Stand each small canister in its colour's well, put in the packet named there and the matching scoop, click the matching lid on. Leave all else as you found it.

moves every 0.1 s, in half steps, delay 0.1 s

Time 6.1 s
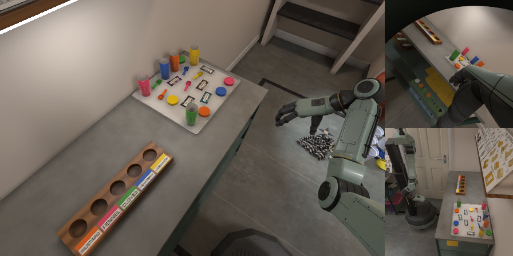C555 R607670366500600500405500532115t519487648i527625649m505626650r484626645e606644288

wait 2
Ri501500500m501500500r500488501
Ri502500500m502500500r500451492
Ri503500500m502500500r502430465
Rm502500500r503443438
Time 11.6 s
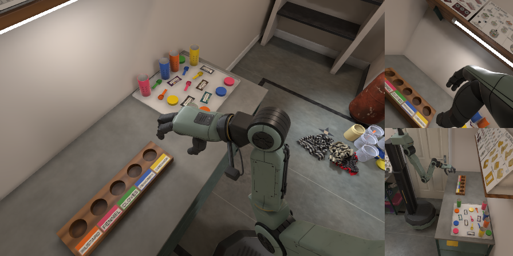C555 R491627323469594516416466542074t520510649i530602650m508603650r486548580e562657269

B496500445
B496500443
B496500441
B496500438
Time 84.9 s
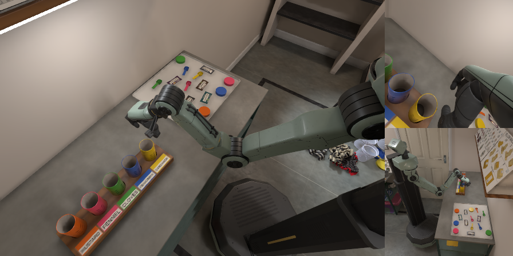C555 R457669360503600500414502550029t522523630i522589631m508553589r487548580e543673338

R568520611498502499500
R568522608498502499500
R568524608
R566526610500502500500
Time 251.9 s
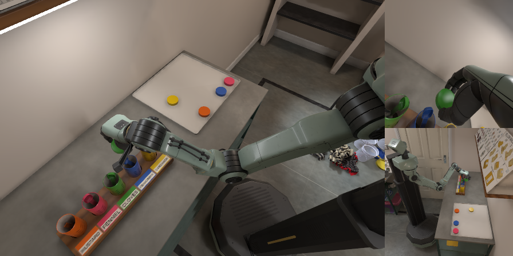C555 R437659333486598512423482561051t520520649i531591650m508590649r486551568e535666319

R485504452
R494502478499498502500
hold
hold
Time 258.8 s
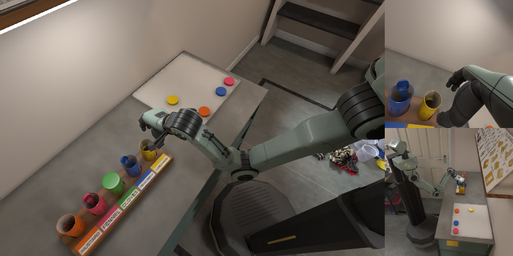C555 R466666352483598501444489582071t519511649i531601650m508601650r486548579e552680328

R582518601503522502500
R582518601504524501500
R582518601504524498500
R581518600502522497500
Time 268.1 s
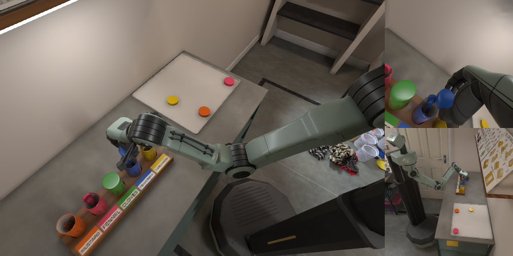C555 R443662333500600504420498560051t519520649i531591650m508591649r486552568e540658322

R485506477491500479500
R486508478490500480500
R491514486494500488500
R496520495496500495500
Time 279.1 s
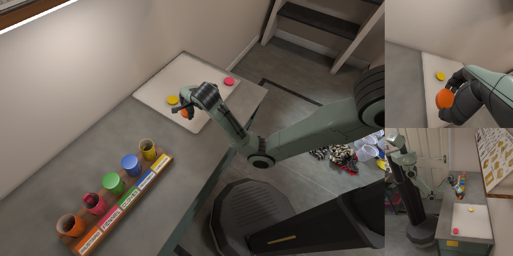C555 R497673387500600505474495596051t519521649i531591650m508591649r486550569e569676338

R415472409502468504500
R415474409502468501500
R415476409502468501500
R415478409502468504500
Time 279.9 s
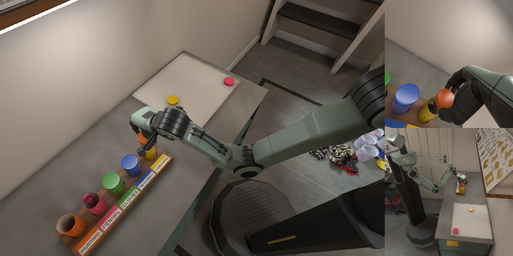C555 R456661344493599508430489571051t519521649i531591650m508591649r486552568e549666325

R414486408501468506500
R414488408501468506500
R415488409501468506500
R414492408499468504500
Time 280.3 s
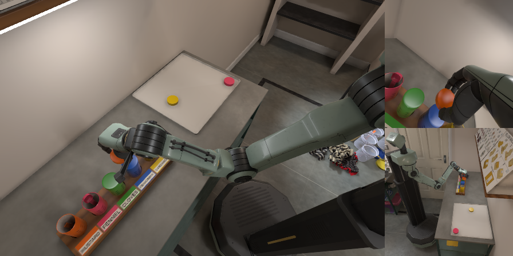C555 R440658326490599508417487554051t519521649i531591650m508591649r486552568e540658318

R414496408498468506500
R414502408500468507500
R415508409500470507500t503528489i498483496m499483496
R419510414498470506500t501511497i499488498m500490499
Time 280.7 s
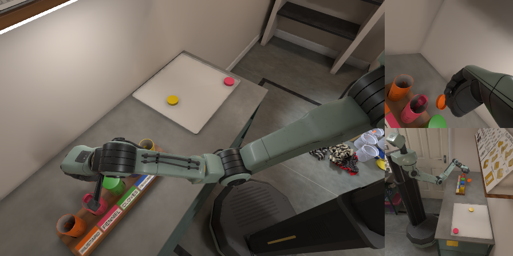C555 R418657303486599506406485530000t523560638i529571646m507569643r486552568e531648311

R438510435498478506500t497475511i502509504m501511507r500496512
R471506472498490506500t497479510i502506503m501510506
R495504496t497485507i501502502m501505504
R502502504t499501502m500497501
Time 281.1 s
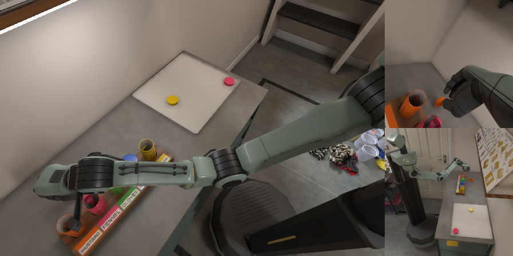C555 R407659292483598504403483517015t520542648i531577650m508575649r487548578e525639307

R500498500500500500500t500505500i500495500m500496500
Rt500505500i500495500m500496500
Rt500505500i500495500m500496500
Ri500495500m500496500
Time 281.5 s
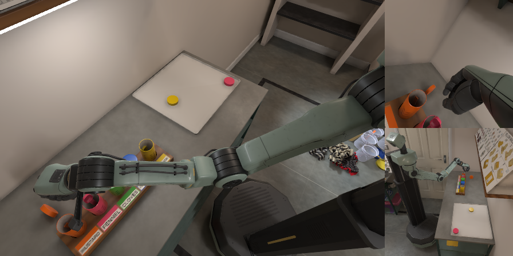C555 R407658292483598504403483517004t519547649i531570650m508570650r486548579e525639307

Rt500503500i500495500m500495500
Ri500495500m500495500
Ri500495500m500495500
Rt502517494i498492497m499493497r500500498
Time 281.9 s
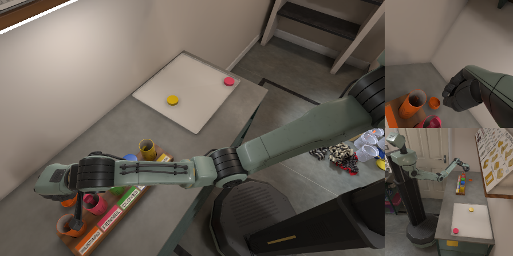C555 R407658292483598504403482517000t519550649i531564650m508564650r486548579e525639307

Rt504533485i496485493m498486492r500500496
Rt504529487i497488494m499488493
Rt504524489i497489495m500490494r500500496
Rt502515493i498493497m500494497r500500497
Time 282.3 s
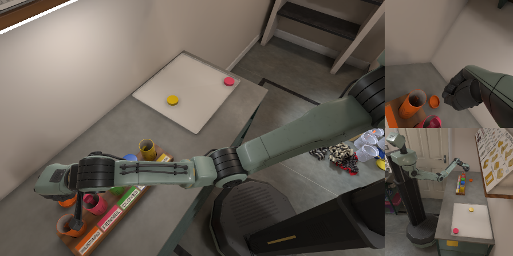C555 R407658292483598504403482517000t519555647i531562649m508562649r486548576e525639307

Rt501507497i499497499m499498499r500500497
Rt500499499i501500500m500501500r500501497
Rt500499499m500502500r500501497
Rr500501498
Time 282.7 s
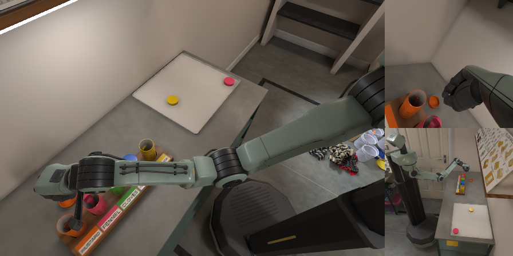C555 R407658292483598504403482517000t519553647i531564650m507563649r486549571e525639307

Rt500499500i500502501r500501499
Rt499489503i501513504m499495496r500501500
Rt499472505i499529505m499486477r500500502
Rt499451503i493547500m500485455r500499506
Rt501450498i489546494m501495452r500498508
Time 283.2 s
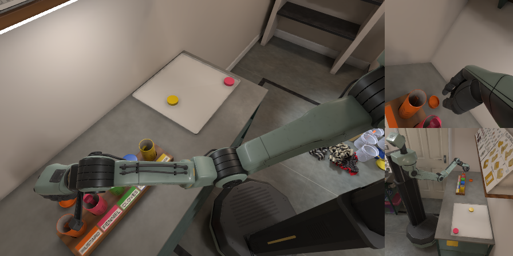C555 R407658292483598504403482517008t519540650i532579654m507556640r486550571e525639307

Rt501465496i491529494m501502471r500499507
Rt501481496i495516495
Rt500493498i497507497m501502495
hold
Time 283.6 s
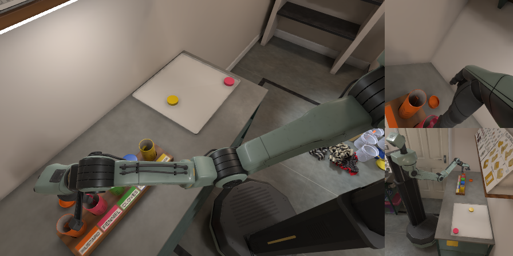C555 R407658292483598504403482517078t519489648i521622650m507551593r486548579e525639307

R495498504496500499500t500504501i499497500
R482496512484502498500t500507501i500495500
R464492523470502498500t500510501i500493500
R447490533451504499500t500510500i500495498
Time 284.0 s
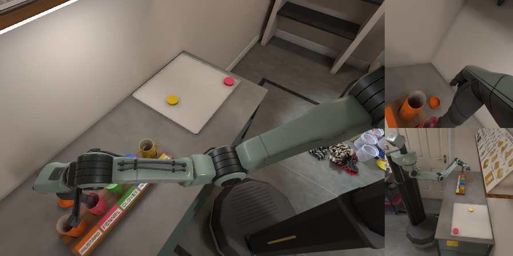C555 R407658292483599501403483518076t519489648i520616651m508553590r486548580e524637309

R437488539440508498500t500510500i500497498
R437488539438510500500t500510500i500496499
R444488536444510502500t500505500i500496500
R457492528460508503500t500504500i500495500
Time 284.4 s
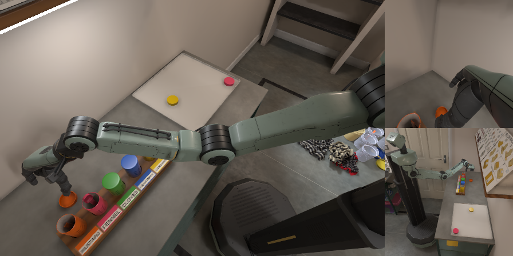C555 R393656298484591461404496528057t520504649i520608650m508553590r486548580e516626321

R472492519478504504500t500510500i500489500m500500498r500500499
R486496509t500501500i500499500m499500500r500500501
R496498502499502502500t500499500m500500501r500500501
Rm500500501
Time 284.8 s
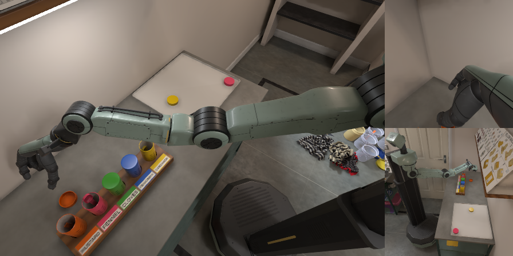C555 R386654302482581444405501531045t520512649i520599650m508553589r486548579e512618327

Ri500501500
R500500500
R500508500e500506500
R500518500e500520500
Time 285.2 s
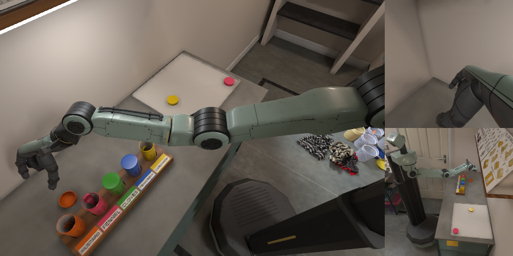C555 R386654302481581445405500532050t520509649i520604650m508553590r486548580e512618327

R500532500e500534500
R500542500e500540500
R500550500e500542500
R500548500e500542500
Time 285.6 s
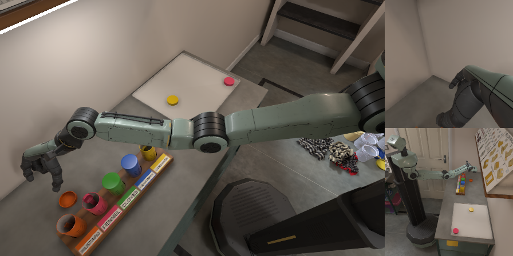C555 R386661302481581445405500532050t520509649i520604650m508553590r486548580e512625327

R500542500e500542500
R500542500e500542500
R500542500e500542500
R500540500e500542500
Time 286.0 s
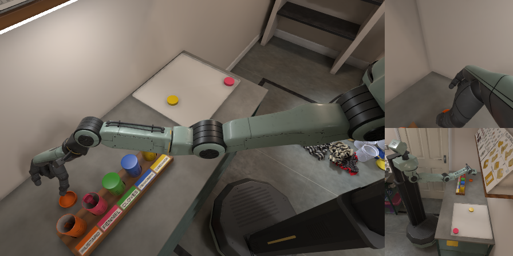C555 R386672302481581445405500532050t520509649i520604650m508553590r486548580e512634327

R500542500e500544500
R500544500e500544500
R501542498e500544500
R500540500e500544500
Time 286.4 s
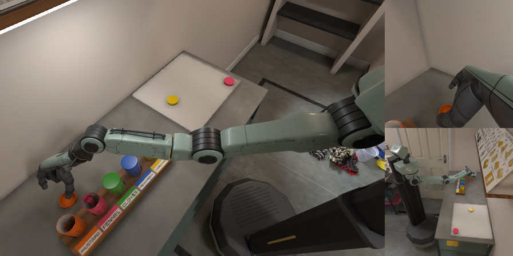C555 R386681302481581445405500532050t520509649i520604650m508553590r486548580e512644327

R502542501e502544501
R502538501e502542501
R500528500e500538500
R500516500e499526502
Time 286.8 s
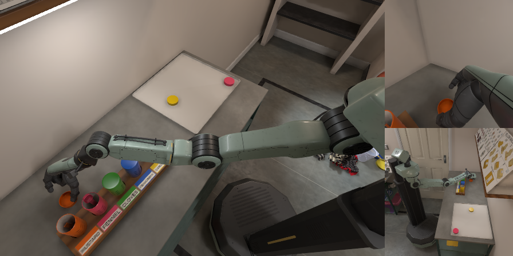C555 R386690302481581445405500532050t520509649i520604650m508553590r486548580e512654327

hold
hold
hold
hold
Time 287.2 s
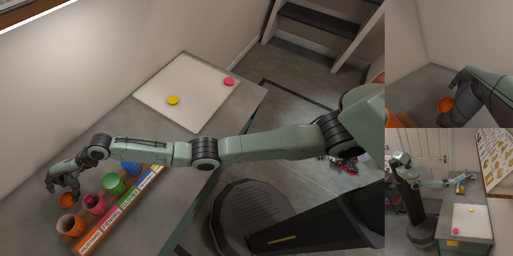C555 R386692302481581445405500532050t520509649i520604650m508553590r486548580e512657327

R500514500
R500526500497500500500
R500538497
R500542500
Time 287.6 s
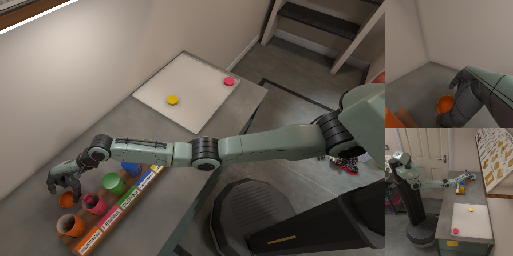C555 R386695302481581444405500532050t520509649i520604650m508553590r486548580e512657327

R500532500
R500518500
R500508500
hold
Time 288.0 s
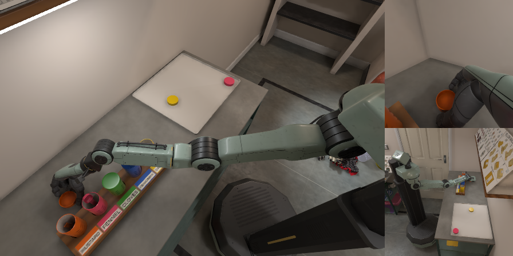C555 R386702302481580444405500532050t520509649i520604650m508553590r486548580e512657327

hold
Rt500502500i500498500
Rt500505500i500495500
hold
Rt500505500i500495500
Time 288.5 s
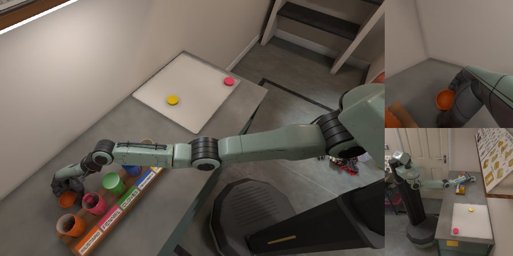C555 R386702302481580444405500532046t520512649i520600650m508553590r486548580e512657327

Rt500504500i500495500
Rt500504500i500495500
Rt500504500i500495500
Rt500504500i500495500
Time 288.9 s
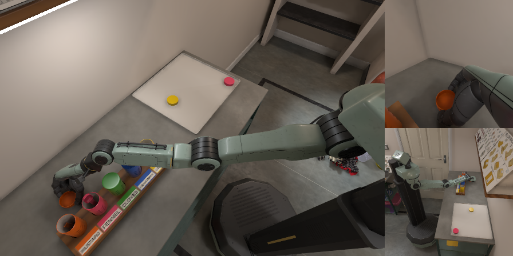C555 R386702302481580444405500532038t520516649i520594650m508553590r486548580e512657327

Rt499500500i500499500r500500499
Rt500505499i501495499m500500499r500500498
Rt500510499i501490499m500499496r500500496
Rt500513499i501488499
Rm500500496r500500496
R500496500t501515498i501487498m500500496r500500497
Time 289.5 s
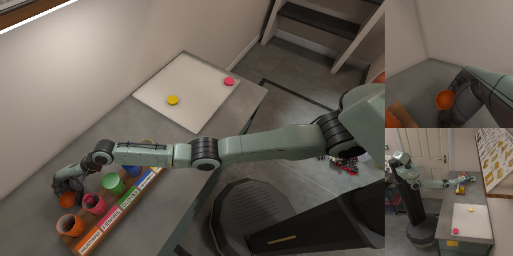C555 R386702302481580444405500532035t520517649i520592650m508552586r486548577e512657327

R500490500m500500496r500500497
R500478500m500500496r500501497
R503472500
R503480500m500500496r500501497
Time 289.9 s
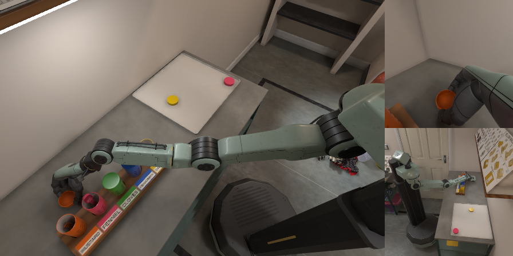C555 R385700302481580444405500532035t520518649i519592650m508552581r486549573e512657327

R500494500
Rm500501497r500501497
hold
R502498501
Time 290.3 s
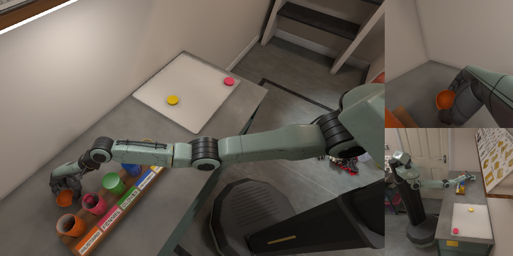C555 R386698302481580444405500532035t520518649i519592650m508552577r486550569e512657327

R500490500t500513498m500501499r500501499e500492500
R500480500e500480500
R500468500e500468500
R503458500e500462500
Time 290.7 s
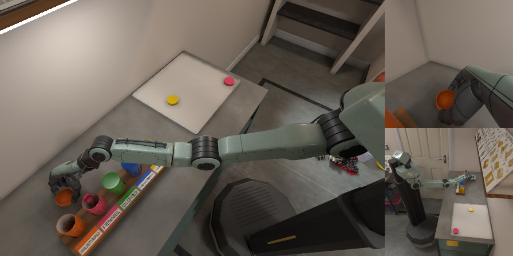C555 R385695302481580444405500532036t520518648i519592650m508554576r486551568e512655327

R502448501e500458500
R500452500e500458500
R500458500e500460500
R500462500e500460500
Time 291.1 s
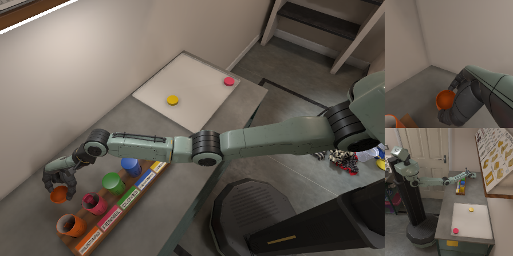C555 R386685302481580444405500532036t520518648i519592650m508554576r486551568e512646327

R500460500e500460500
R500460500e500460500
R500460500e500460500
R500462500e500462500
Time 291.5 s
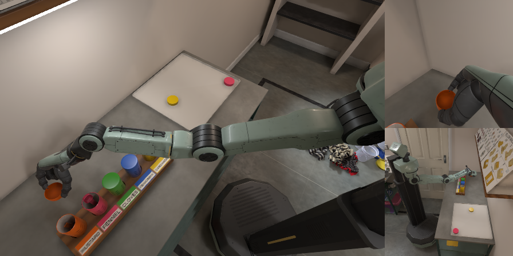C555 R386676302481580444405500532036t520518648i519592650m508554576r486551568e512638327

R500464500e500464500
R502464501e500464500
R502462501e500462500
R500462500e500460500
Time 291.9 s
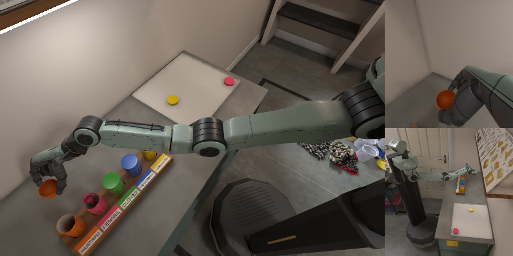C555 R386668302481580444405500532036t520518648i519592650m508554576r486551568e512629327

R501468498e500462500
R501478498e501470498
hold
hold
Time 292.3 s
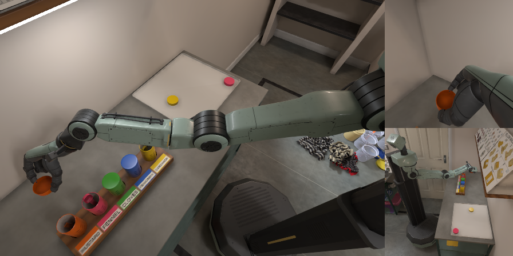C555 R386661301481580444405500532036t520518648i519592650m508554576r486551568e512621327

hold
hold
hold
R515494516506500499500
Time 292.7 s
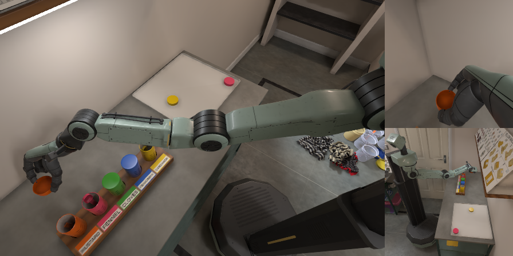C555 R386661301481580444405500532036t520518648i519592650m508554576r486551568e512621327

R531492532510500497500
R543490546514500495500
R550486554519500494500
R557488558521500491500
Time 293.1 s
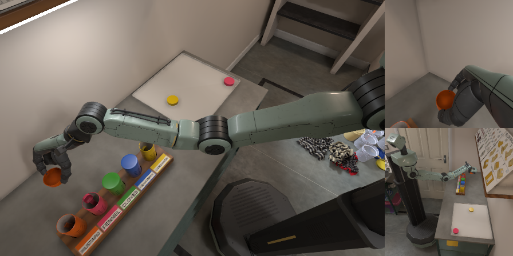C555 R393660310483585451405499533036t520518648i519592650m508554576r486551568e516630329

R567490568525498489500
R577490581531498488500
R586494589534498487500
R589498589532498486500
